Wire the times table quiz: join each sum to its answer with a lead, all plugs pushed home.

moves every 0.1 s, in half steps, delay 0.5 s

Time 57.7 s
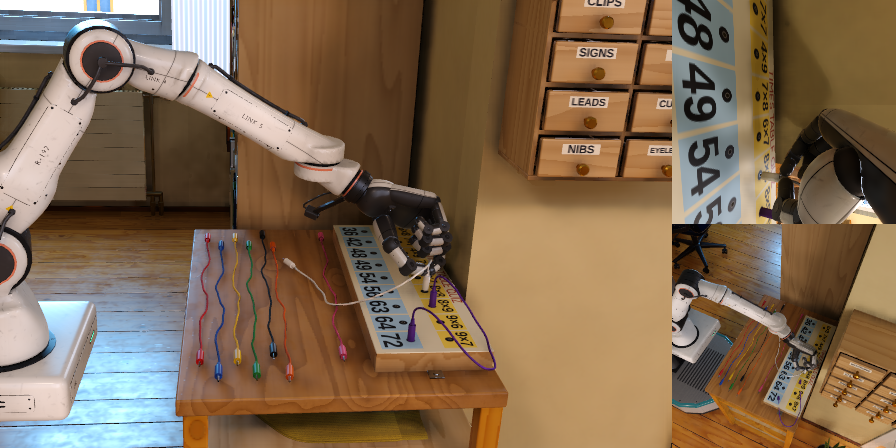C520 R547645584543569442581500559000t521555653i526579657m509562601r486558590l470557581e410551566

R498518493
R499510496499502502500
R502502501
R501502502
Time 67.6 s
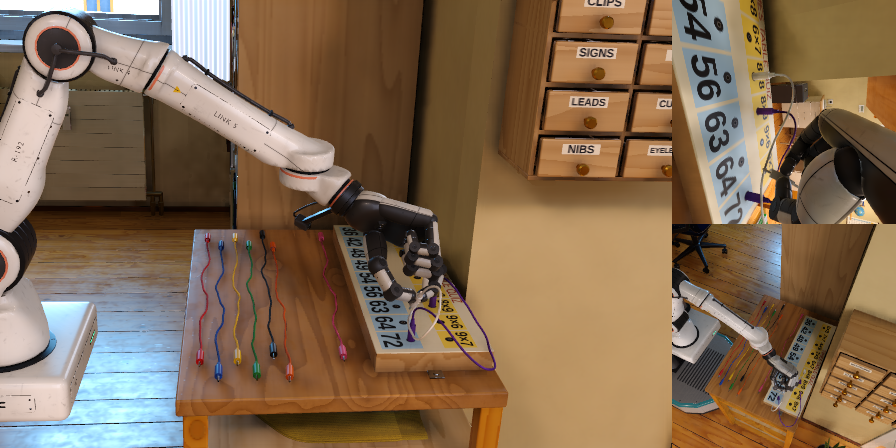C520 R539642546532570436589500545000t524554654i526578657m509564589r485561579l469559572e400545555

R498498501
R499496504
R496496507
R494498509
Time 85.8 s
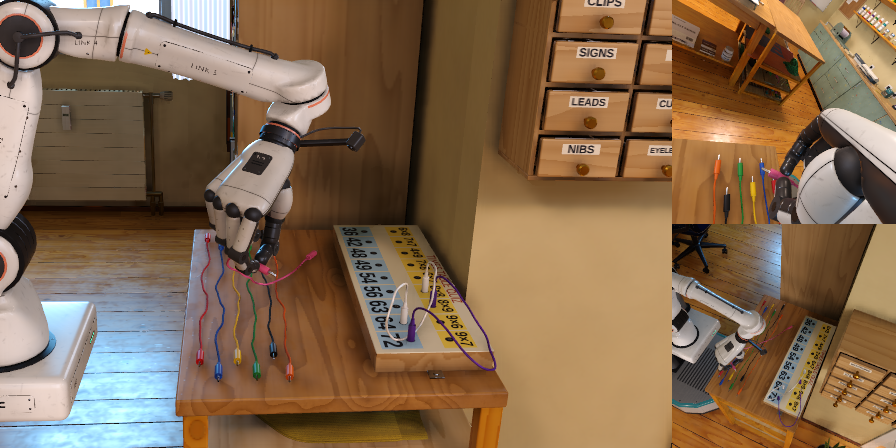C520 R474624536492600502460499408000t524554654i526578656m509564589r485561579l469559572e388541553

R537496516497436512500
R537498518493434511500
R535498517491436510500
R534500519491434510500
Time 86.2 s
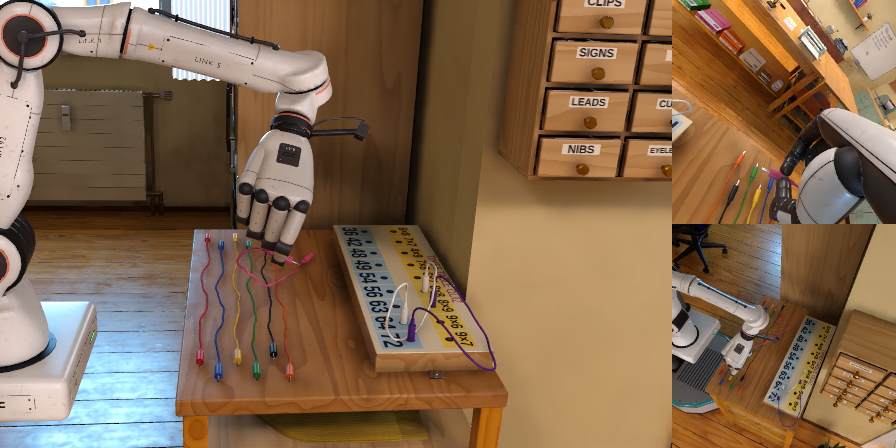C520 R482621539478598497510499400000t524554654i526578656m509564589r485561579l469559572e388541554

R532500519489434510500
R532500519488436507500
R532500519486436505500
R534500519487434503500
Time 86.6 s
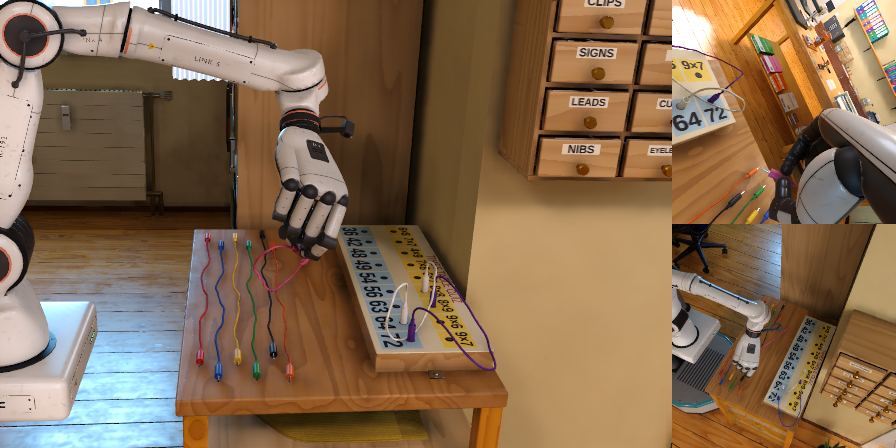C520 R491621542472593478560500420000t524554654i526578656m509564589r485561579l469559572e387541555

R534500519487434501500
R536502520486434498500
R539502518486434496500
R543502519487436495500
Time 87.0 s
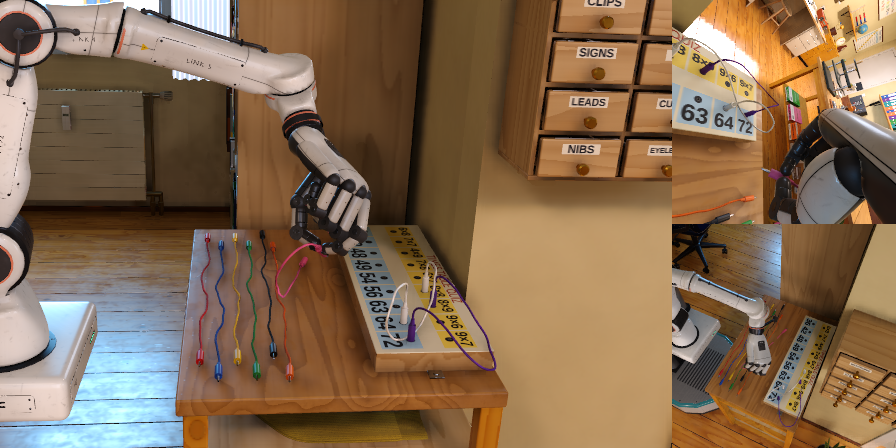C520 R498621545478588459588500453000t524554654i526578656m509564589r485561579l469559572e385541555

R547500518487436493500
R557502521487436493500
R563502520490442491500
R557506519494456492500
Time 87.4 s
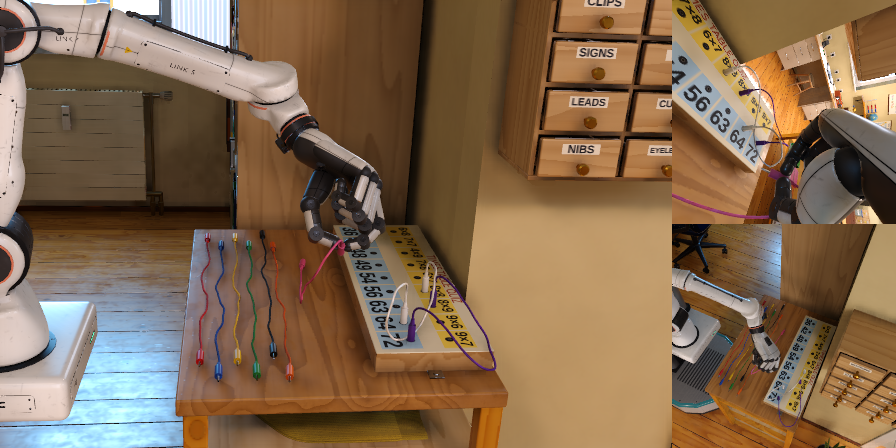C520 R508621549500582442600501502000t524554654i526578656m509564589r485561579l469559572e379540553

R545508516498468493500
R542510513500474494500
R538512512500478494500
R530526510499486496500
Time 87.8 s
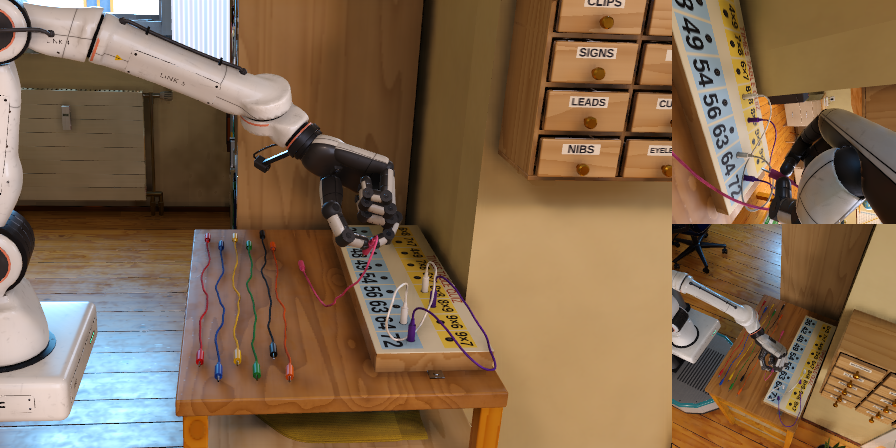C520 R521621554531574440588501547000t524554654i526578656m509564589r485561579l469559572e377539552

R522540510
R518546511
R516544510t502512494i502489494
R511536507t502513494i502488494
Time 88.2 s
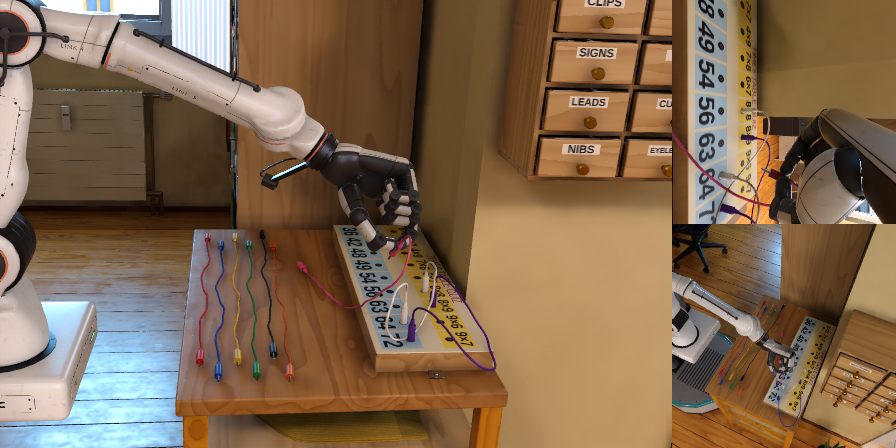C520 R532623558547570447575501567000t524554654i526578656m509564589r485561579l469559572e383540552

R503530505t503513494
R499524502
R499528502t502509496i502491496
R502528501t501506498i501495498
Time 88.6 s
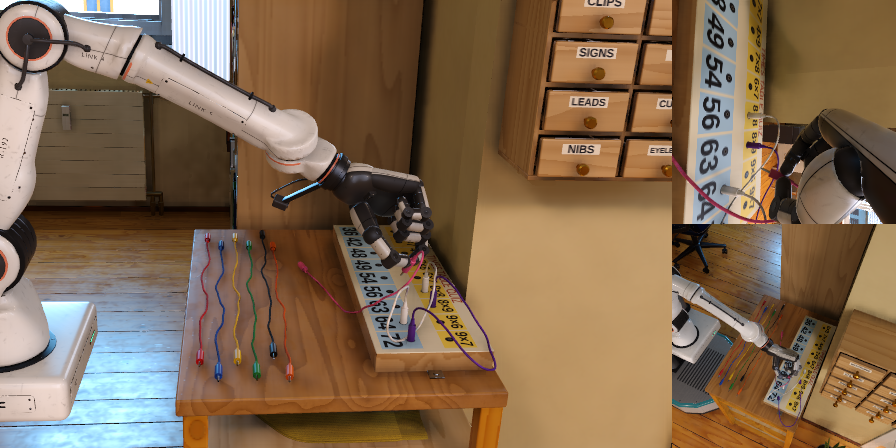C520 R538632560550570448572500569000t524554654i526578656m509564589r485561579l469559572e390542553

R502526501
R500530500
R498534499i501494497
R498518499
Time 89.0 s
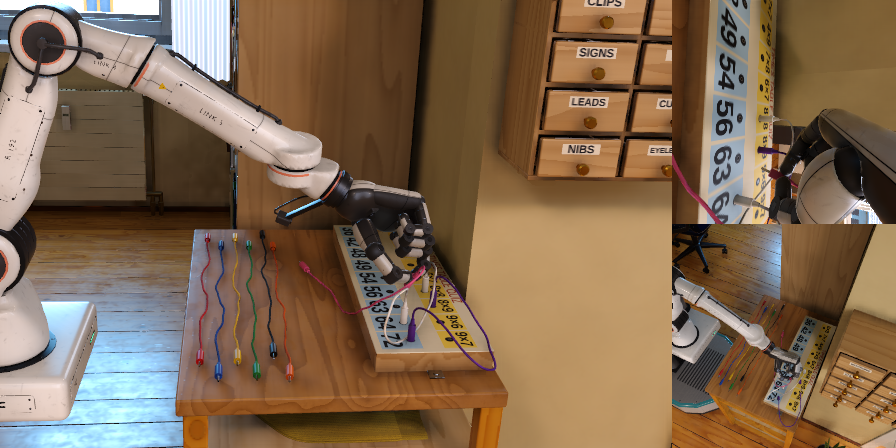C520 R539640562550570449572500570000t525554654i526578657m509564589r485561579l469559572e396543554

R498504499t502507497
Rt502508496i501492496
Rt503509495i502491495
Rt503511494i502489494
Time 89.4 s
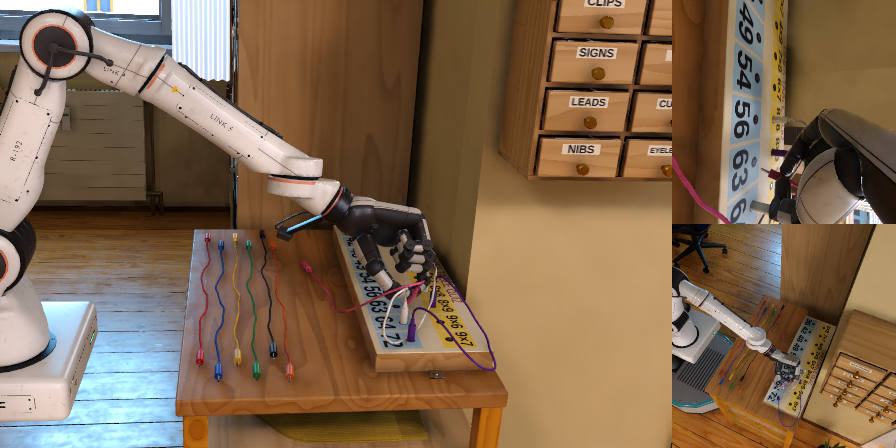C520 R539646562550570449572500570000t525553655i526579657m509564589r485561579l469559572e398544555

Rt503512494i502488493
Rt503513494i502487493
R498498501
R497494503
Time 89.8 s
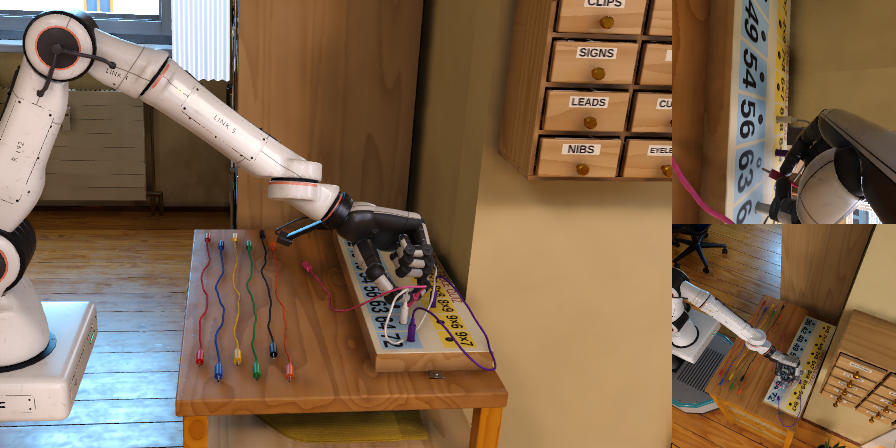C520 R540647562550570449572500570000t524554654i526579657m509564589r485561579l469559572e400545555

R492494506t503513493
R487496509t502512494i502489494
R487500509t502507496i502493496
R490502506t502506497i501495497
R493504504
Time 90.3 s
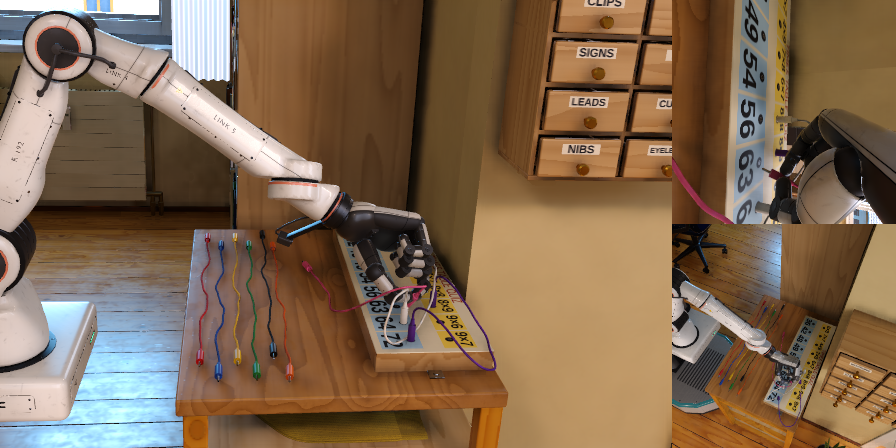C520 R539647562550570449572500570000t524554654i526579657m509564589r485561579l469559572e399545555

R493506502
R493502504t501506497
R490500506t501507497i501493497
R485498509t501508496i502492496
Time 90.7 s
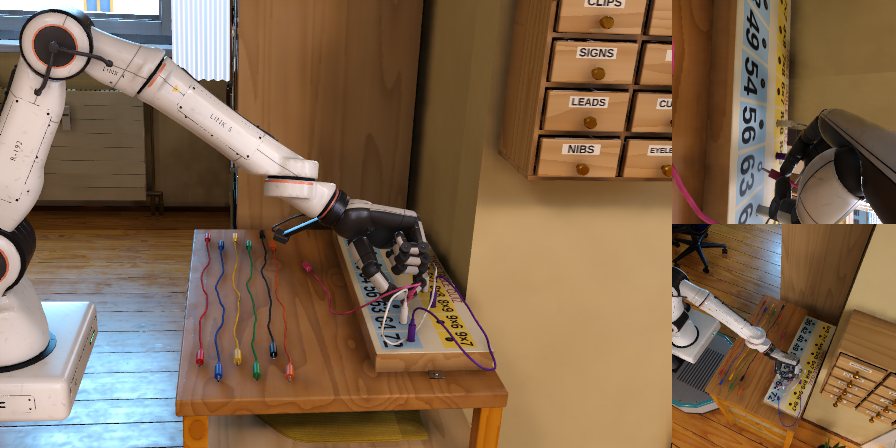C520 R538647564550570449572500570000t525554654i526578657m509564589r485561579l469559572e398544555

R485498511t501509496i502490495
R484500512t502511495
R485504511t502512494i502488493
Rt503514493i503487492
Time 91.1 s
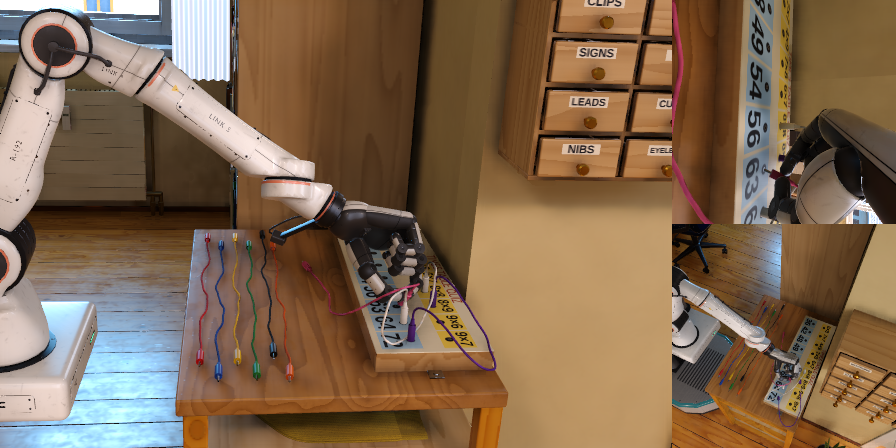C520 R536648565550570449572500570000t525553654i526579657m509564589r485561579l469559572e398544556

R496506499
R499508496
R497508497i501486492
hold
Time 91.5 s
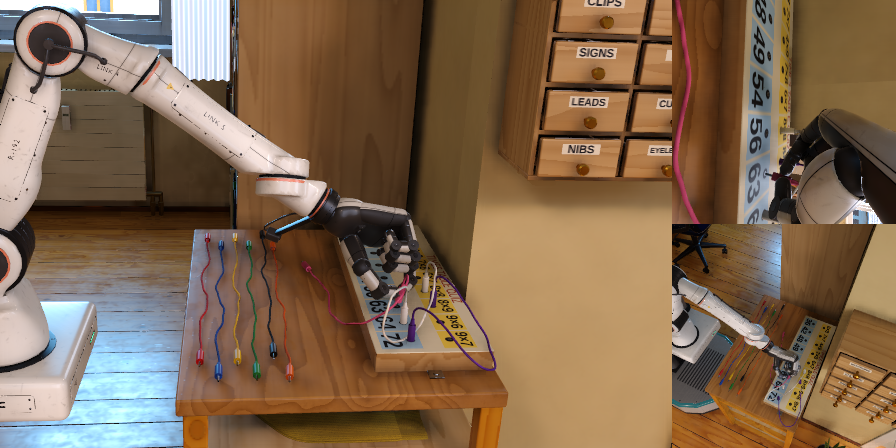C520 R533648567550570449572500570000t525553655i526579657m509564589r485561579l469559572e395543556

hold
hold
hold
R499504498t502507497i502493497
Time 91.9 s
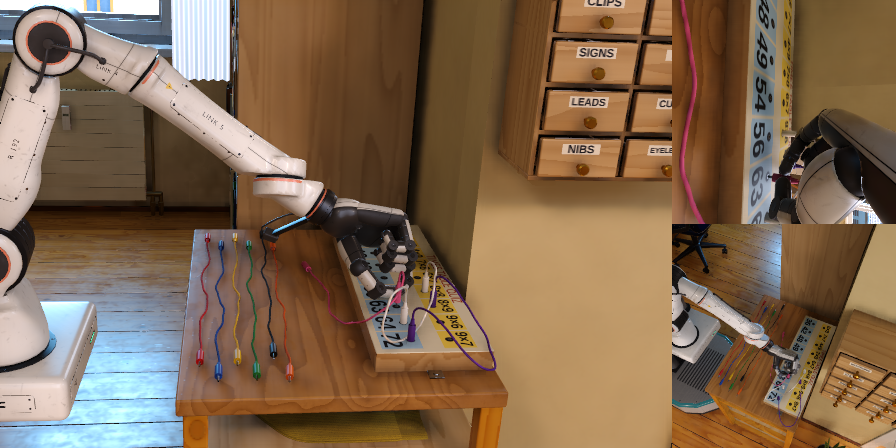C520 R533649568550570449572500570000t525554654i528579657m509564589r485561579l469559572e396544556

R499506498t499500500i500499500
Rt500499500i500501500
R499502498t500498500i499502500
Rt501497500i500503500
R501494498t500497500i499503500
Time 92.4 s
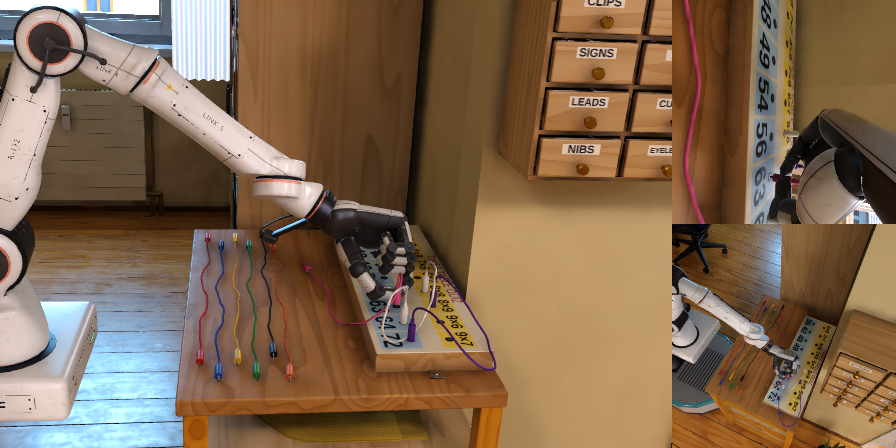C520 R533649568550570449572500570000t524553655i526579657m509564589r485561579l469559572e396544556

Ri500502500
R499492498i500502499m500498506r500498505l501498505
R503476497i500501499m500497510l500498505
R505462495t500504500i500496499m499498516r501496514l500497512
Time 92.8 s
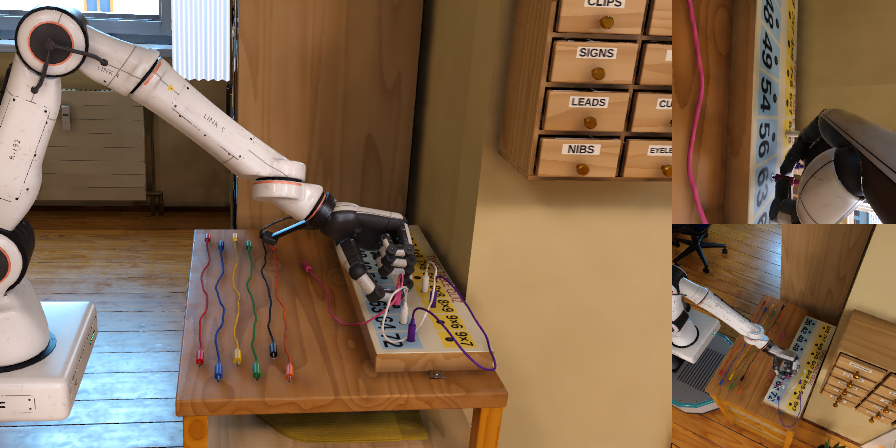C520 R533650568550570449572500570000t524552655i526581657m509564589r485561579l469559572e396544556

R503468495t500505500
R501488498i501495500l501499506
Rt500504500i500495500m500501502
R498500499t500503500i500495500
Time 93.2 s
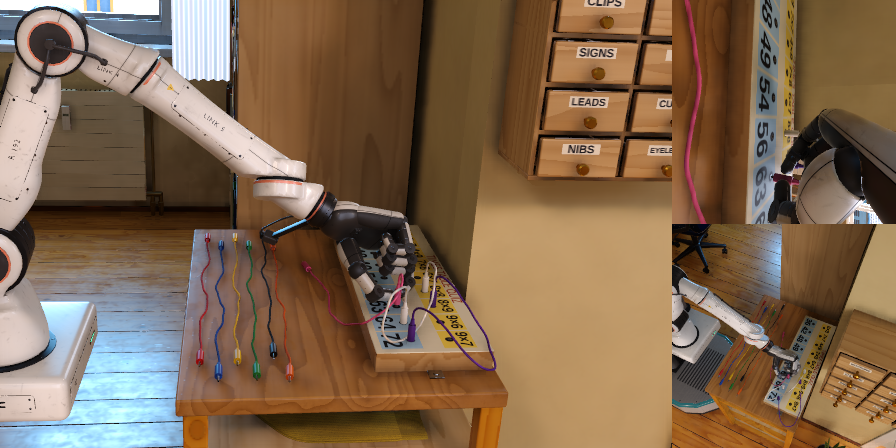C520 R533649568550570449572500570002t524550654i525583657m509564590r485561580l469559573e396544556

R498500499t500503500i500495500
R498504499t501502499i501497498r499500499
R499514498t502507496i502491495m500501497r499501497l501500497
R497522497t503512493i503487492m500500495r500500496l501501496
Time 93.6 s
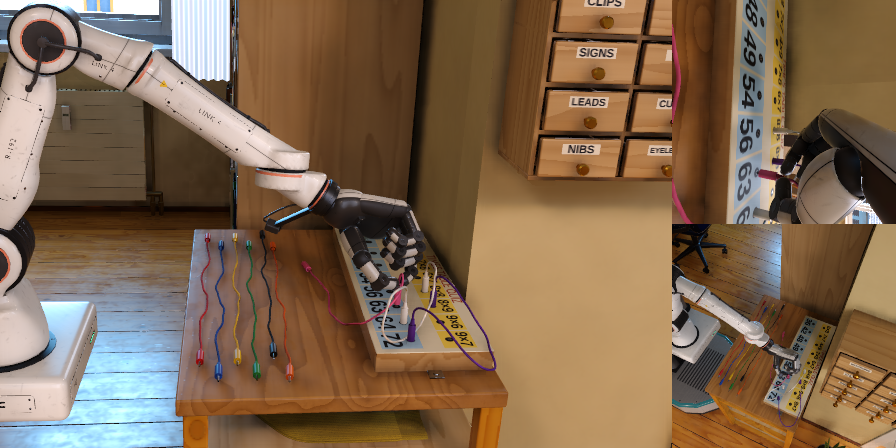C520 R534644567550570449572500570000t524554655i526581657m509561605r486557594l469556584e394543555

R497526495t504514494i503485492r500500496
R498528493t504513495m500500495r500500496l501501496
R495526495m500500496r500500496
R497522497m500500496r500501496l501501497
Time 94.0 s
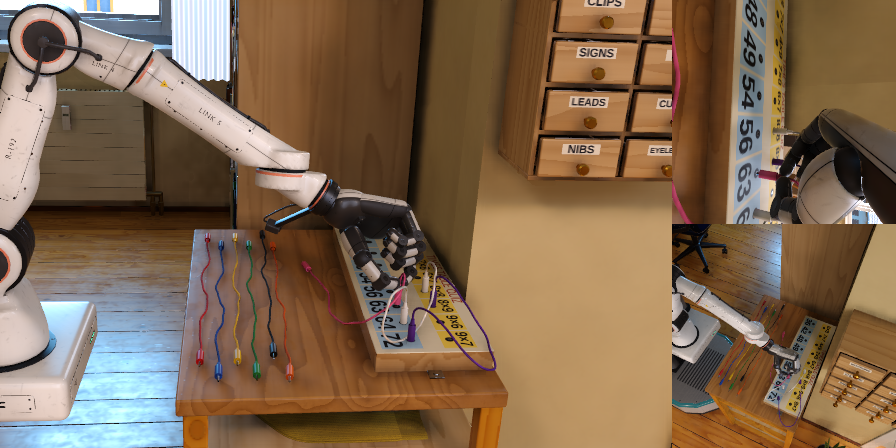C520 R534644567550570449572500570000t524555655i526578658m509561605r486557594l470556584e394543556

R495524497m500500496r500501496l500501497
R493524496m500500496r500501496l500501497
R493524494m500500496r500501496l500501497
Rm500501496r500501496l500501497
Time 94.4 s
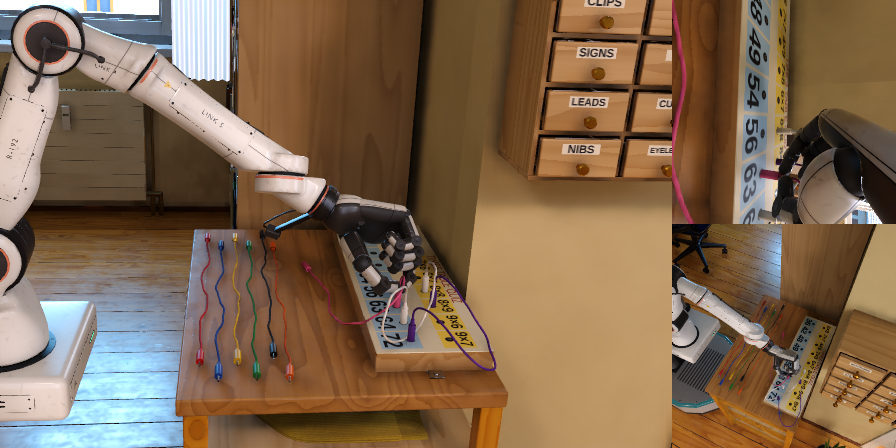C520 R534646567551570449572499570000t522557652i528579658m509562600r486557589l470557580e395543556

R497514497
R498506501m500502498r499502498l500501498
R497506503
R498506501
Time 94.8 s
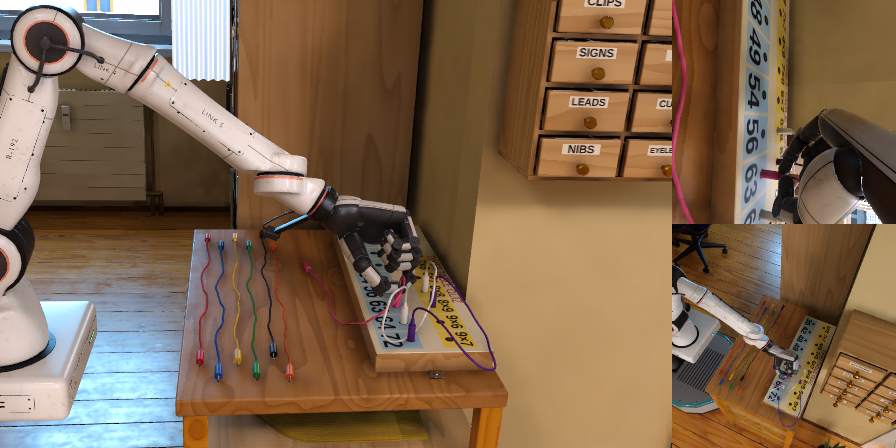C520 R534646567551569449572498569000t522557652i528579658m509562594r486558584l470558576e395543556

Rm500500499r500502499
hold
Rt504511495
R499504498500500500500t503507497i500488492m500499503r500499502l501499502
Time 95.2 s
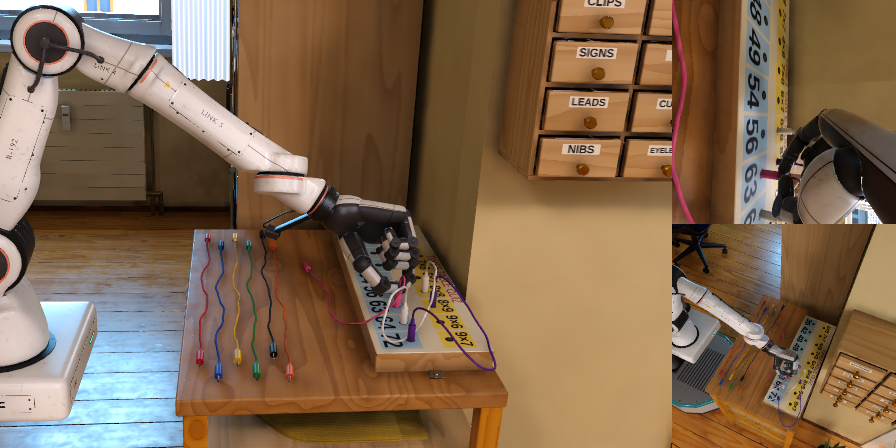C520 R534646567550570449572499569000t522557653i528579659m509563590r486559580l469559573e395543556

R499502498502500501500t503498500i499497496m500499508r500497509l501497506
R499500498t502492502i498504498m500496512r500499509l502495509
R498496499500500500500t503492502i499506499m500498511r500498506l501497509
R490486506t502492502i498507500m500500504r500500503l500499506
R484472514t500497500i499503500m500500503r500500503l500500504
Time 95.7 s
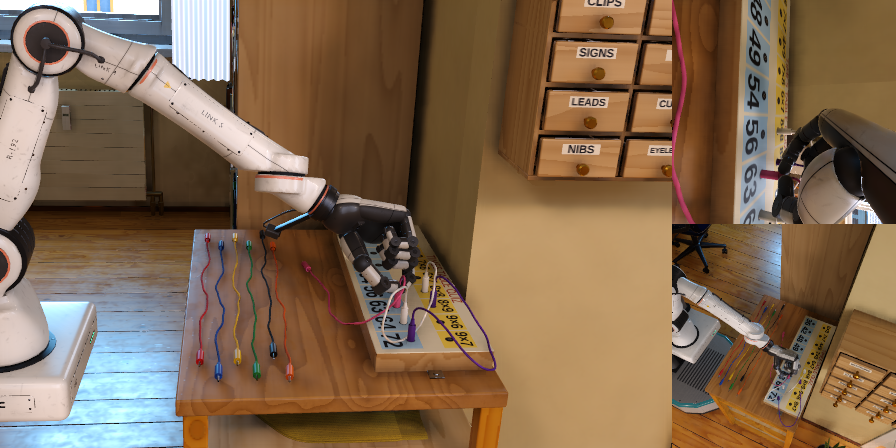C520 R534646567550570449572499569000t522557653i528579659m509564589r486561579l469560572e395543556

R481466518m500501503r500500503
R481466516t500501500r499500503
R482466512501502502500r500499502
R484464512503502503500r500499502
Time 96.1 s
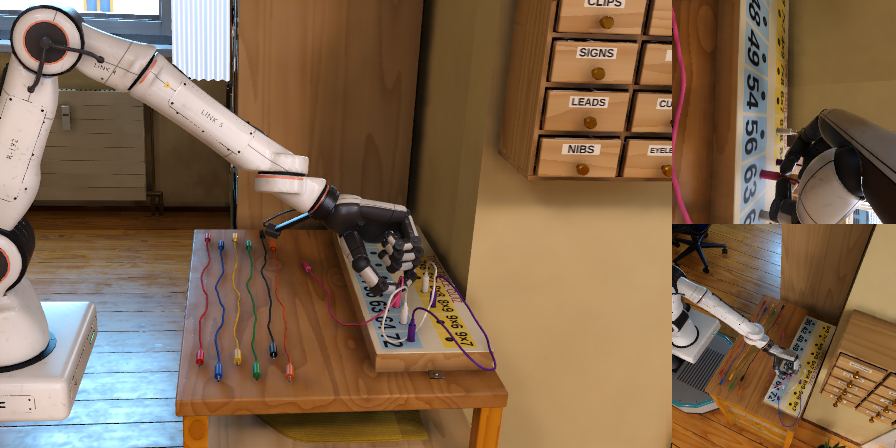C520 R534646567550570450572499569000t524551654i526582656m509560601r486559588l470555581e395543556

R486462513505502505500
R487462511507504506500
R487460511507504506500
R486456515508504508500
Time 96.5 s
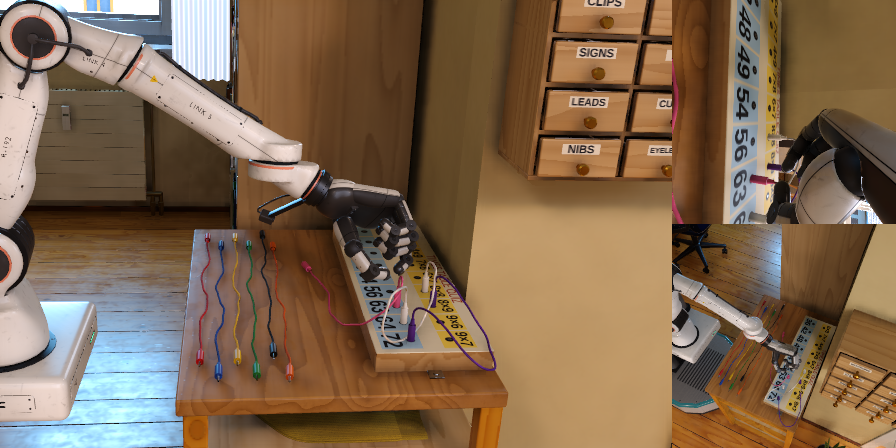C520 R531640570550570449572498569004t524548654i525585656m509561604r486558592l470555585e389542555

R479456526515508514500
R463466546527512524500
R450480564538516528500
R447494569545520532500
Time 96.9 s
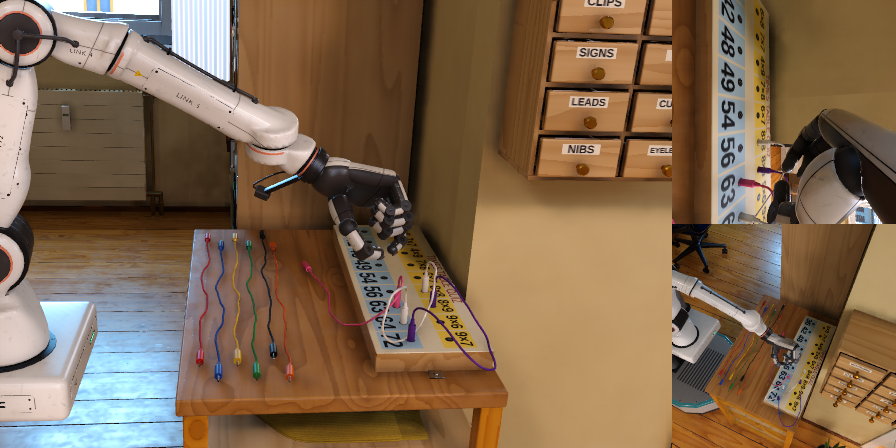C520 R527632573547573451574498568003t525549655i525585656m509561605r486557593l470555585e384540555

R450506566549522535500
R453514562551520534500
R451524562552520530500
R450540559547518525500
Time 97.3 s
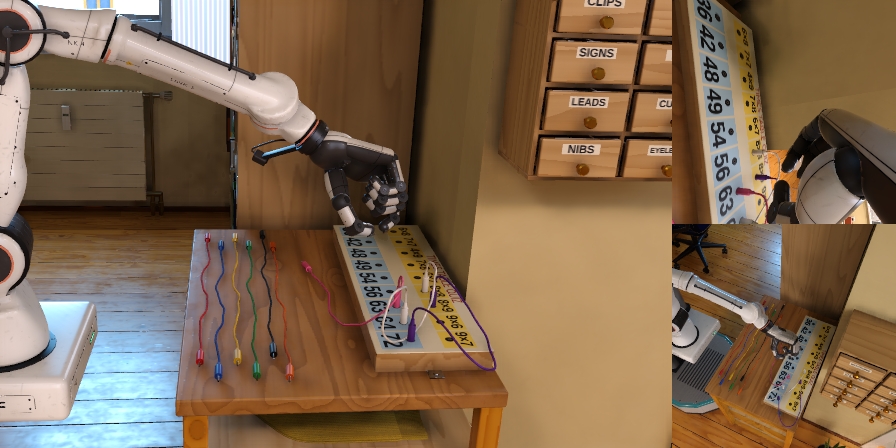C520 R522624580536583457578499563003t525549655i525585656m509561605r486557594l470555585e381540554

R450558559542516521500
R453576554531514516500
R462584544520510509500
R471586534511504505500
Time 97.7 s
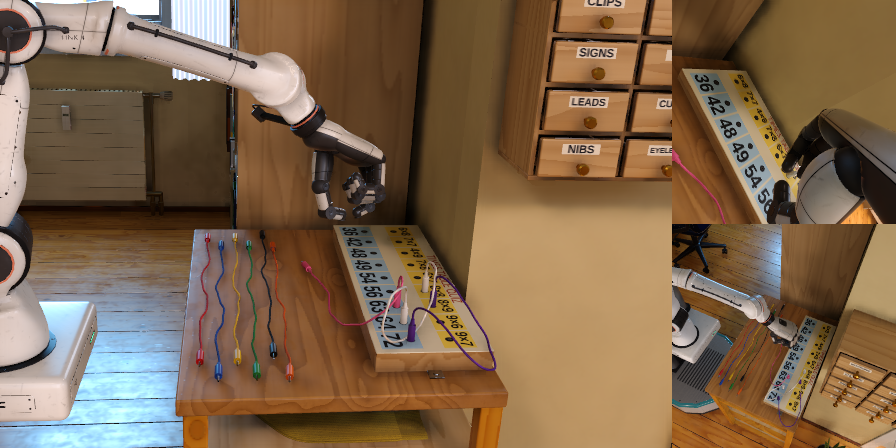C520 R509625596509599486587499550003t525549655i525585656m509561605r486557594l470555585e381540554

R480578522
R487562511
R491544504
R496520499
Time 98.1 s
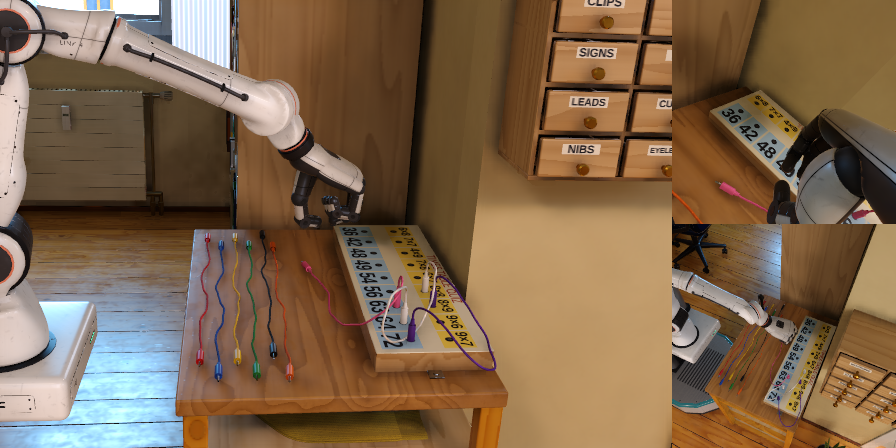C520 R498637611494599514592500540003t525549655i525585656m509561605r486557594l470555585e381540554

R499504498
hold
hold
hold
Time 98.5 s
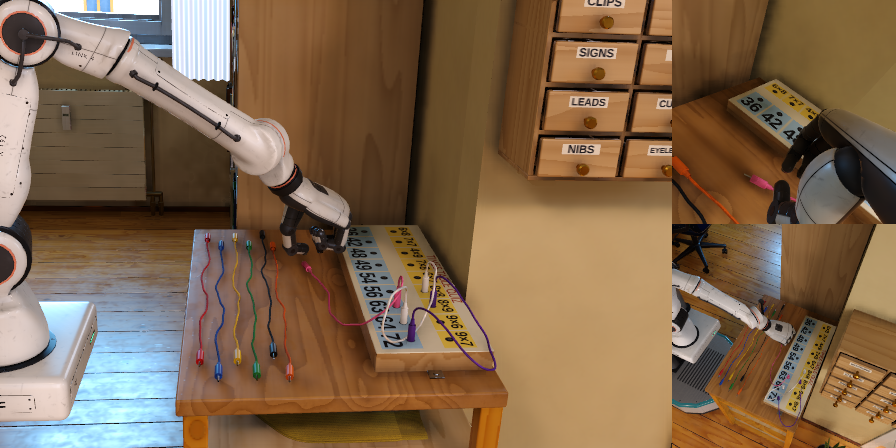C520 R493653617492598519592500538003t525549655i525585656m509561605r486557594l470555585e385541556

hold
R497500503500496500500
R497502512500490500500
R495508517500488500500
R495516517500488500500
R496520514502488501500
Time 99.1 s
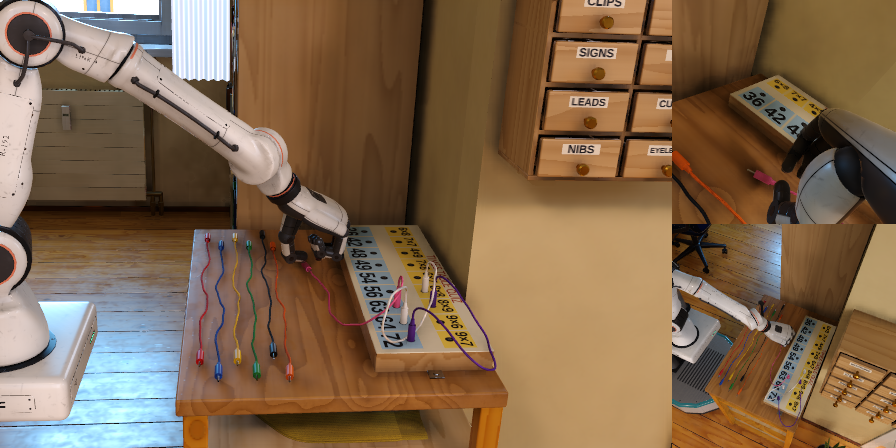C520 R493656617492598519593500538003t525549655i525585656m509561605r486557594l470555585e386541557

R497520510502492501500
R497518503
R498516499
R499510498
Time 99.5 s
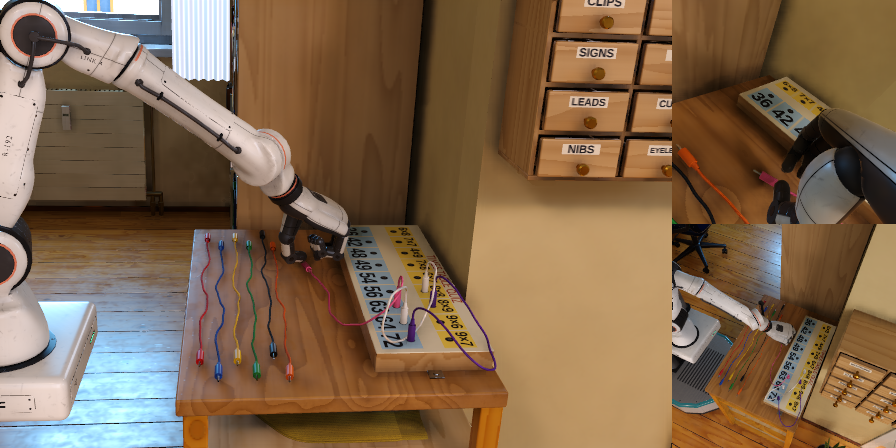C520 R492657620491598518590500544003t525549655i525585656m509561605r486557594l470555585e388541558

R499506498t500501500i500499500
R498502499t500504500i501495500
Ri500495500
Rt499504500i500495500
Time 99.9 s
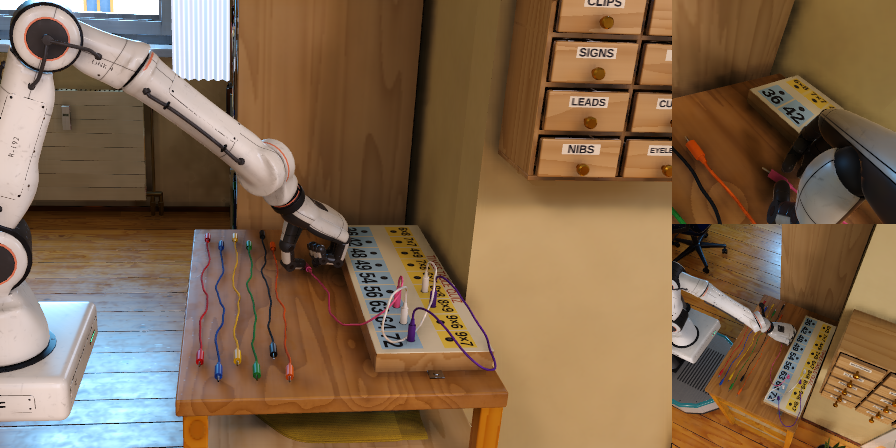C520 R492662622489598518587501549003t525549655i525585656m509561605r486557594l470555585e392543559

Rt500499500i500499500
Rt500502498i501496498m500500498r500500498l500501498
Rt501506497i502493496m500500495r500500496l501500496
Rt501509496i502491495r500500496l501501496
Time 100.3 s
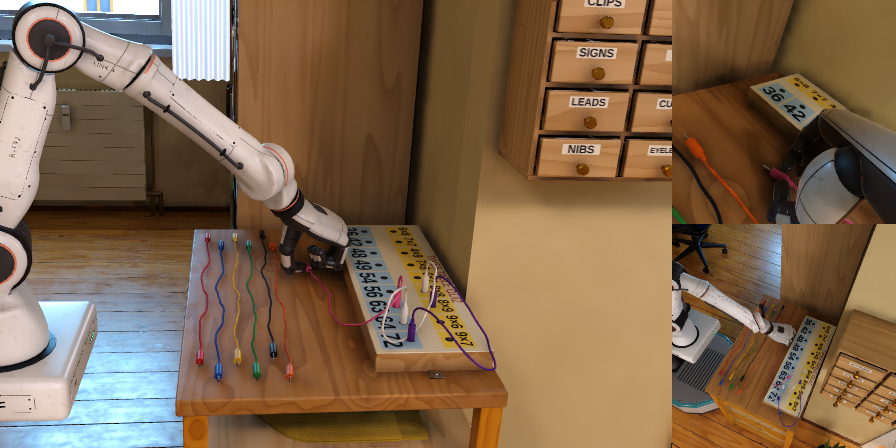C520 R492663622489598518587500549000t525552654i526582657m509561605r486557594l470555585e393543559

Rm500500495r500500496l501501496
Rt501509497i501492497m500500496r500500496l501501496
Rt501508497m500500496r500500496
Rt501504499i500496499m500500496r500501496l500501497
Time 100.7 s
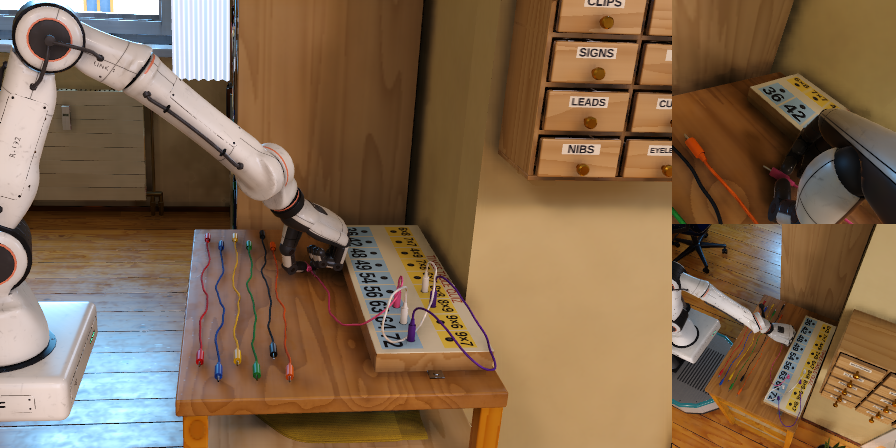C520 R492663622489598518587500549000t525552654i526580656m509561604r486557592l470555584e393543559

Rm500500496r500501496l500501497
R499498498t501506498i501494497m500500496r499501496l500501497
R499482498t502510496i502490495m500501496r499501497l500501497
R499462498t502510495r499501497
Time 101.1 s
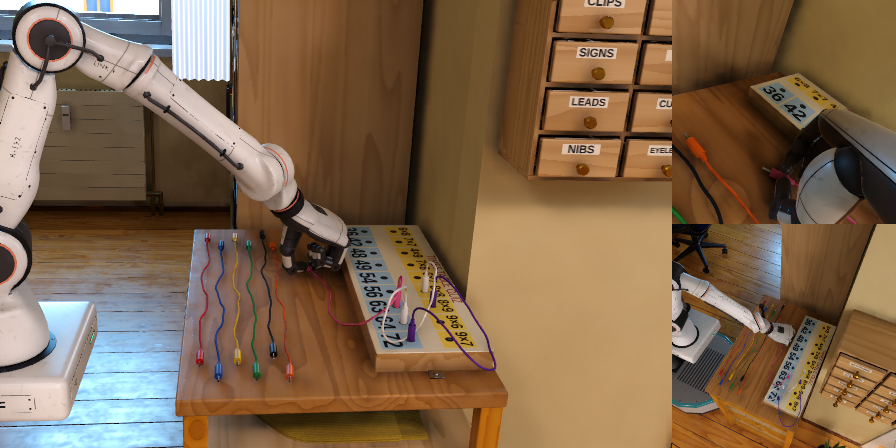C520 R492663622489598518587500549000t524553653i527579656m509562597r486557587l470556578e393543559

R500436500499498498500t501508497i501492496m500502498r500502498l500501498
R498416499497496497500t502509496i501491495m500502498l500501499
R498402501493494496500t502510495i501490494r500502499
R498394501491490496500t502512494i502489493r499502499
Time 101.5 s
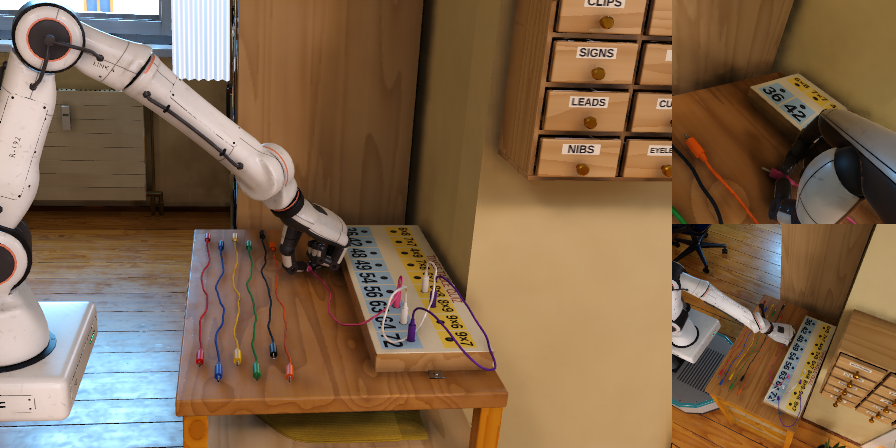C520 R492663622489598518587501549000t524553654i526579656m509562592r486558582l470558575e393543559

R503392495487488495500i502489494
R510396484486486492500t502513494i502488494
R527416466484482490500
R543442445482480489500
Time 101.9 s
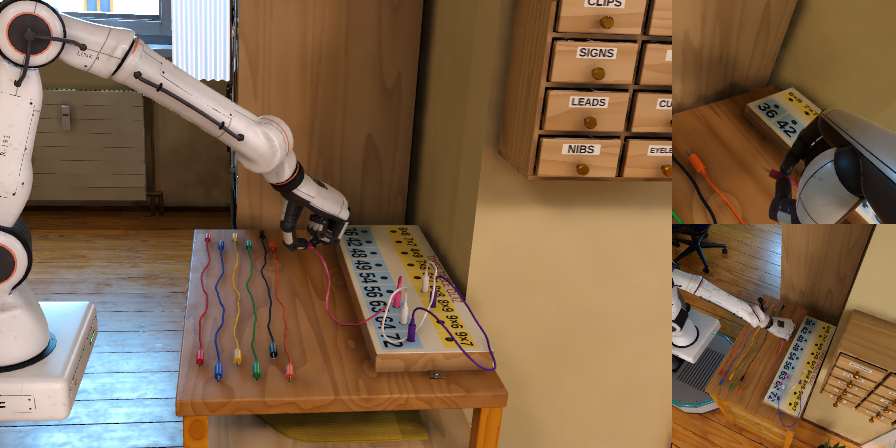C520 R492648622491598517587499550000t524553654i526579656m509564589r486560580l469559573e386541557

R555468432479478486500
R561486425478474482500
R559498424476472479500
R557500424477472476500
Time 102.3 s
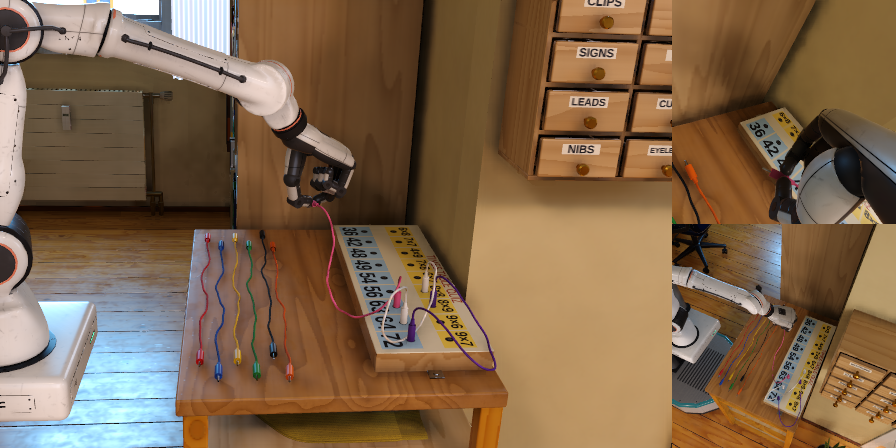C520 R494626619497600507581499558000t524554654i526579656m509564589r485561579l469559572e379540555

R555500425480472474500
R555500423480472472500
R556502421483474471500
R556502421485474471500
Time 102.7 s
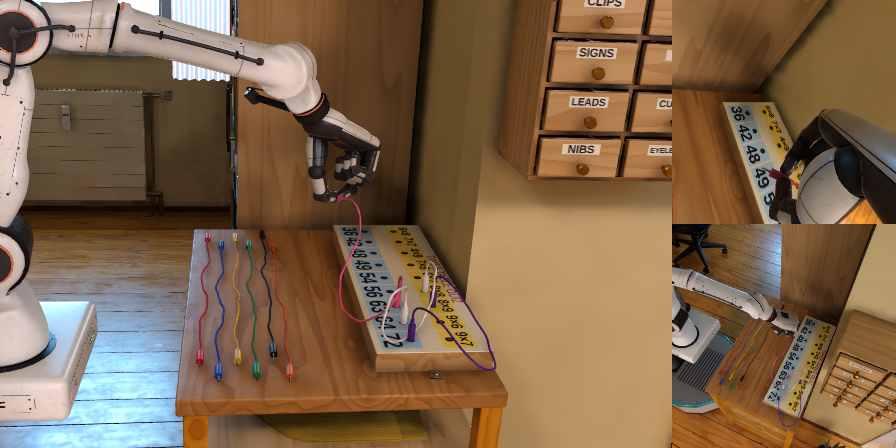C520 R509620602511599489567501574000t524554654i526579656m509564589r485561579l469559572e385540554

R558502418486474474500
R558502418488478476500
R559502416490480477500
R561500415491482479500
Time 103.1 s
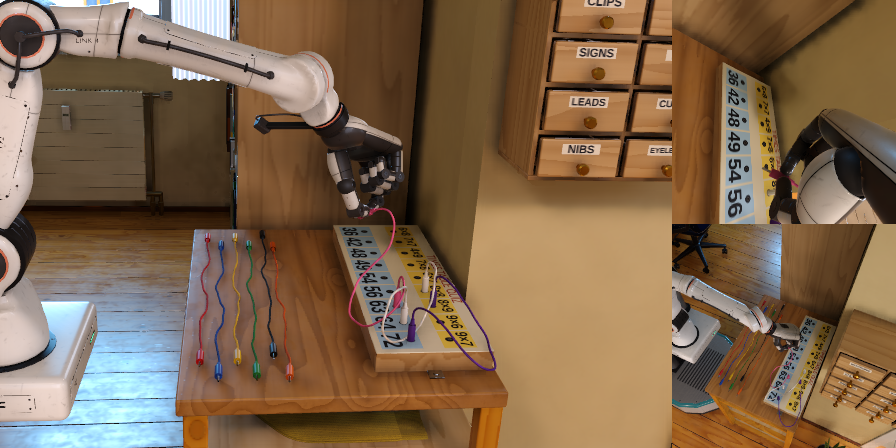C520 R521620587531593481552500585000t524554654i526579656m509564589r485561579l469559572e387541553

R563500415494486482500
R562500419496488484500
R560510420497490487500
R560522420497492489500
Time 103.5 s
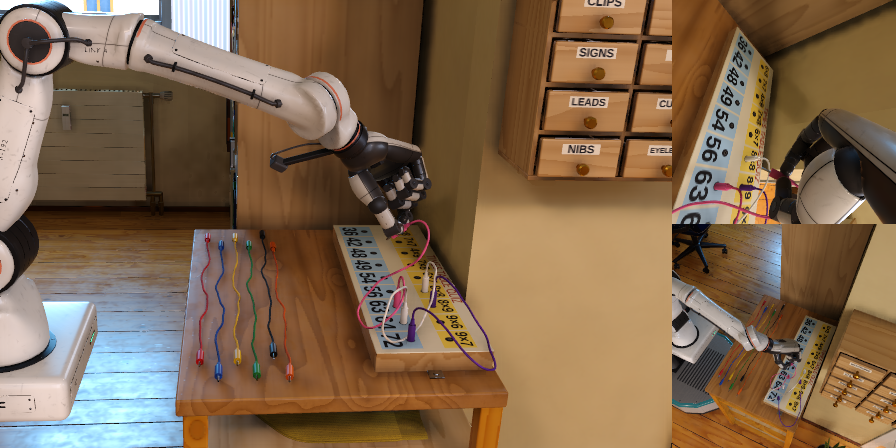C520 R537621568553582481534500594000t524554654i526579656m509564589r485561579l469559572e395543549

R550552436
R535578460
R519588482
R509584490
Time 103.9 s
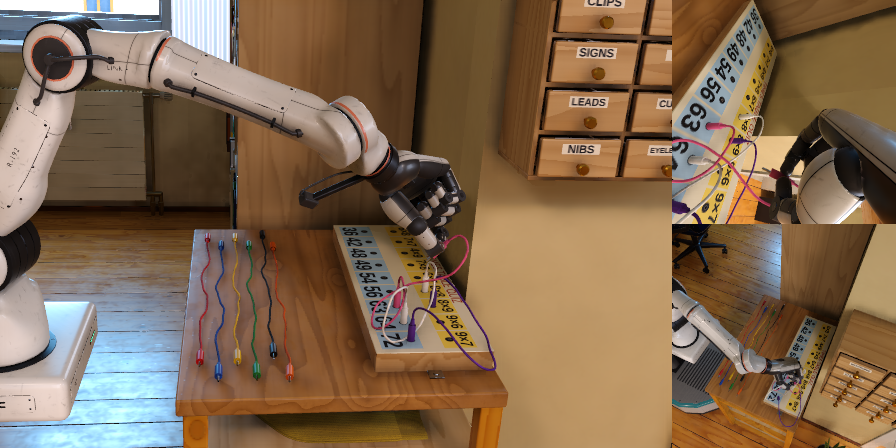C520 R550621552563576484525500597000t524554654i526579656m509564589r485561579l469559572e404547545

R501570496
R498550501
R497524503
hold
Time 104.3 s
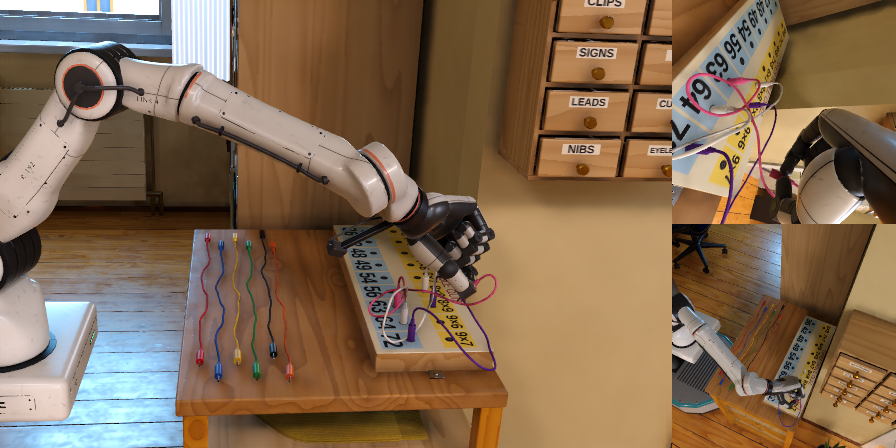C520 R561634540565574486522500598000t524554654i526579656m509564589r485561579l469559572e417555538

hold
hold
hold
R498496499
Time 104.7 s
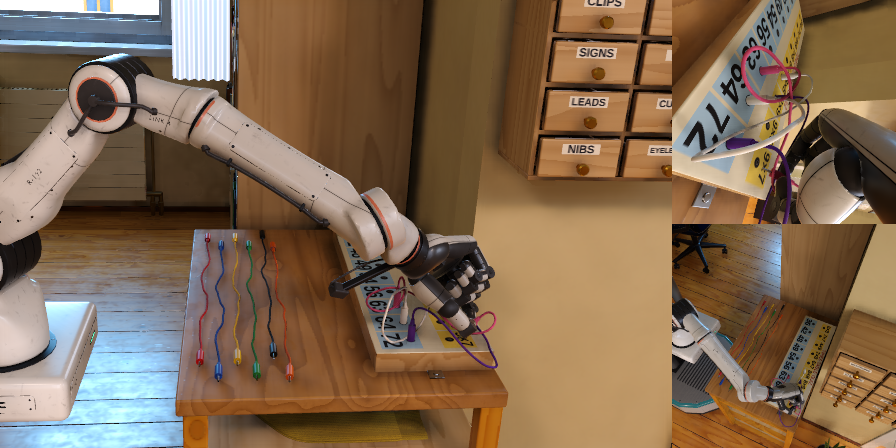C520 R562648540566574485522500598000t524554654i526579656m509564589r485561579l469559572e422559537

R497492497
R490494499
R485496502
R487498503
R491500502
